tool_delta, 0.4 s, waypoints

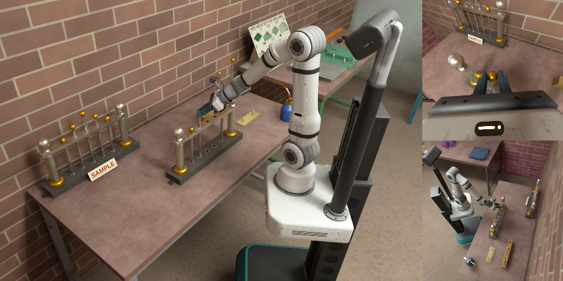R -40 802 1318, -76 64 8, 11 0 99, 24. Base. Camera 1864, 1 58 81, 100 -1 0

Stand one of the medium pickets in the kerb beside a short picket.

R491500507500500500476 B500500500
